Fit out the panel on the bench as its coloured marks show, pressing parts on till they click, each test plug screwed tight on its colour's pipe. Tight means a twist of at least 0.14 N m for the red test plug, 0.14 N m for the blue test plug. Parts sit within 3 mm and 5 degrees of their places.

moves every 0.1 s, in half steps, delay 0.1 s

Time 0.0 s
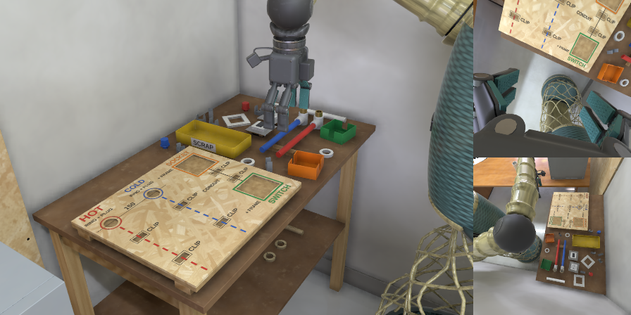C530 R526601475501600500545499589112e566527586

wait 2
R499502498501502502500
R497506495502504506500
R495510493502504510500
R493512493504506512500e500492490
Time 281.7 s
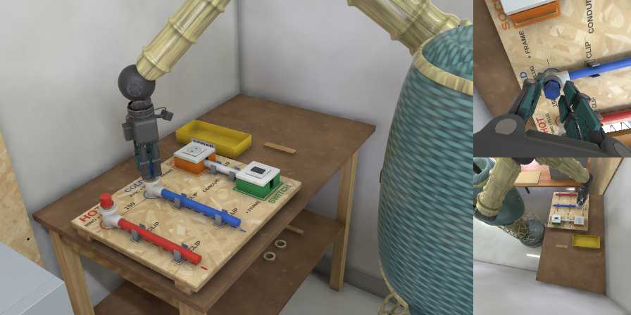C530 R440651508500600499545499411036e530513514

R501498502500422500500e510516556
R501502502500402500500
R501502502500396500500e512530570
R502500499500396500500
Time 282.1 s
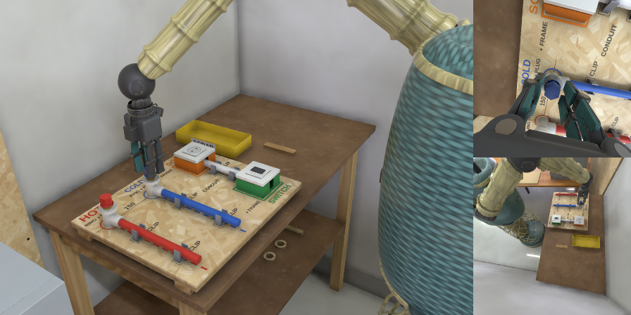C530 R440650508500600499583499444036e532516523

R500500500500398500500e512532562
R500500500500396500500
R500502500500396500500e510538556
R502502499500396500500
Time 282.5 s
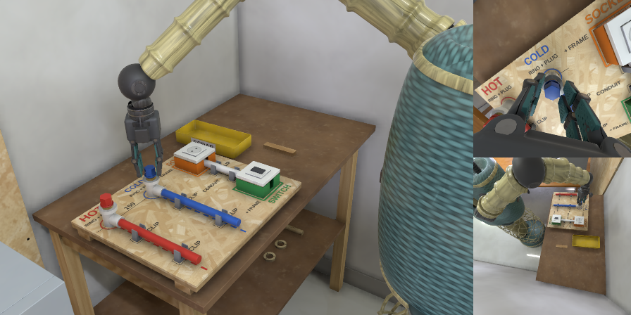C530 R440650508500600499596500528036e535525539

R500500500500396500500e510540549
R499500498500398500500
R499502498500396500500e508540543
R500500500500396500500
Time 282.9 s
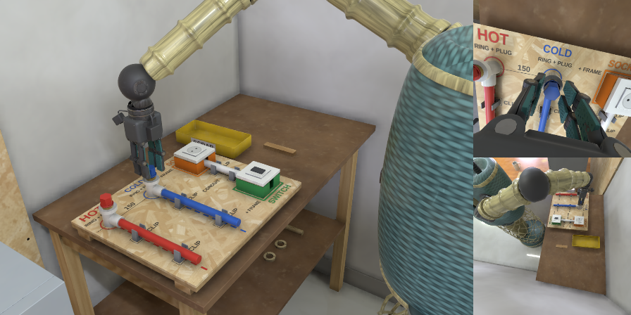C530 R440650508500600499557501582036e536531547

R502500499500396500500e507538537
R502500499500396500500
R502502499500396500500e506538530
R499500498500396500500
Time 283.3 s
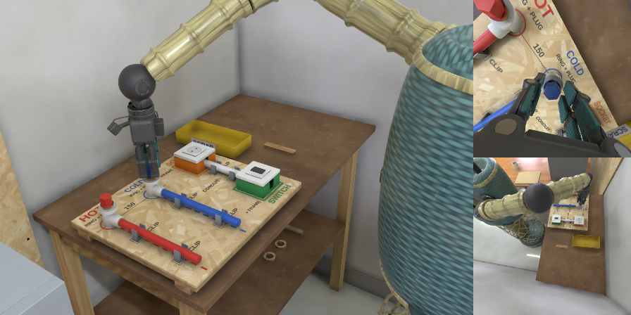C530 R440650508500600499482501598036e538539555

R500500500500396500500e506534525
R500500500500396500500e506534525
R502502499500396500500e503536522
R499502498500396500500
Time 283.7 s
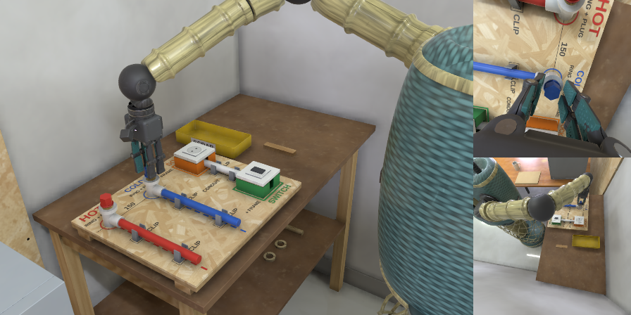C530 R440650508499600499418500557036e539547560

R499500498500396500500e503532518
R502500499500396500500
R500500500500394500500e504530517
R500500500500394500500
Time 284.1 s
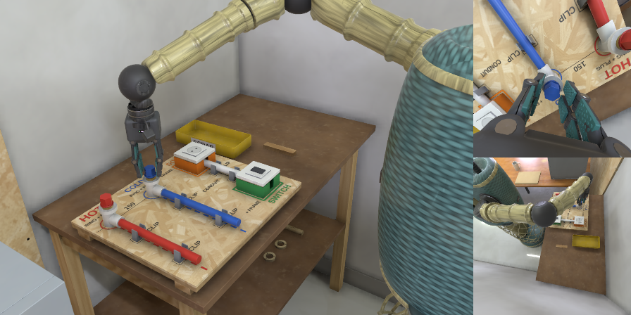C530 R440650508499600499402499483036e540553564

R500502500500396500500e504526512
R502500499500420500500
R502500499500460500500
R499498498
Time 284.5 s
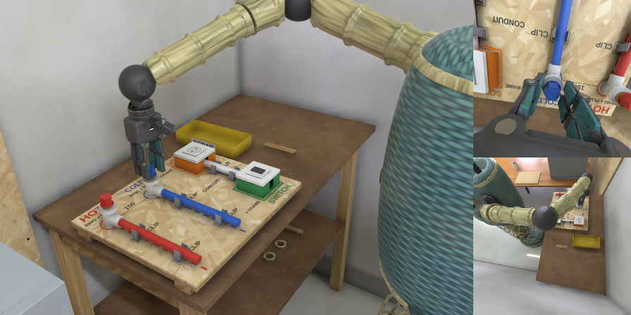C530 R440650508500600499438499422036e540559566

hold
R499500498500502500478
hold
hold
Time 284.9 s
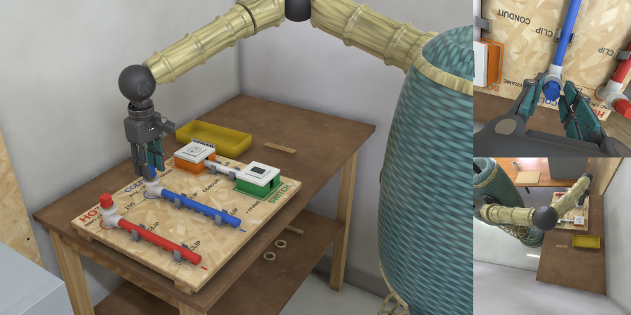C530 R440650508500600499441499419033e540559566

hold
R500502500500508500500
R500506500500522500500e501502502
R500508500500548500490
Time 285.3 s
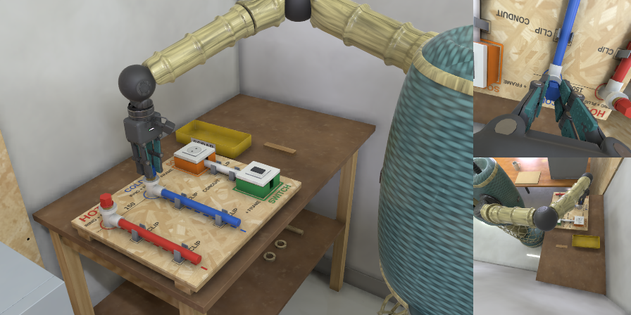C530 R440650508499600499437499422022e540558566

R500508500500580500500e497486492
R500508500500598500500e498480490
R500506500500604500500e498478490
R500506500500606500500
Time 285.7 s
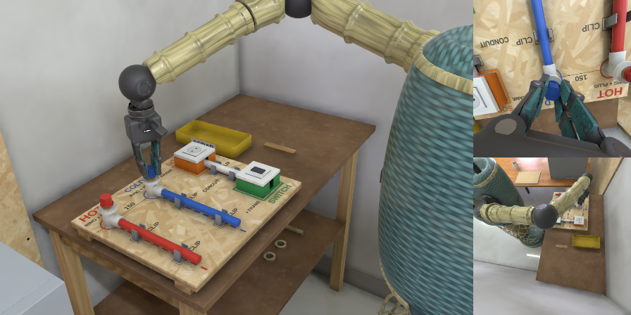C530 R440650508499600498408499462021e540555565

R500506500500606500500e497474485
R500506500500606500500
R500506500500606500500e495474482
R500506500500606500500
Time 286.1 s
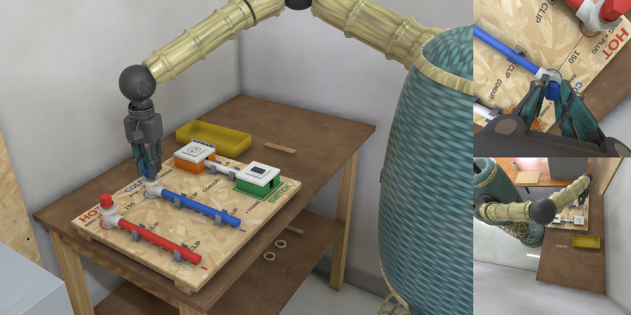C530 R440650508499600499407500538021e539549561

R500506500500606500500e495470479
R500506500502606499500
R500504500500604500500e494468475
R500504500500606500500
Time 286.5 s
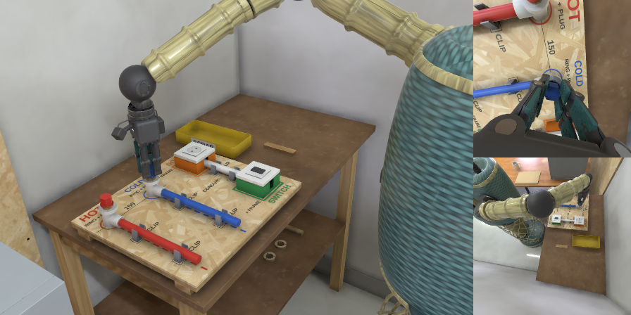C530 R440650508499600499461501592021e538542556

R500504500500606500500e493466469
R500504500500606500500
R500504500500606500500e492466464
R500504500500604500500
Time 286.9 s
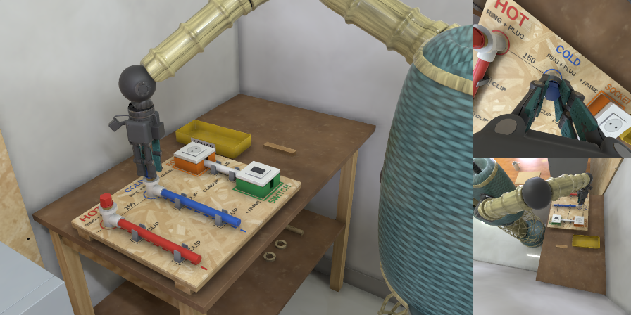C530 R440651508499600499547501588021e536532548

R500502500500604500500e491466460
R500502500500604500500
R500502500498606501500
R500502500498604501500e490466448
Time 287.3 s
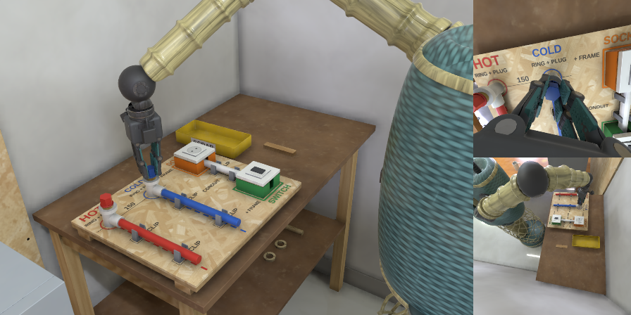C530 R440651508500600499592501539021e535527541

R500502500500606500500
R500500500500606500500e490468444
R499500498500604500500
R499500498500604500500e488472438
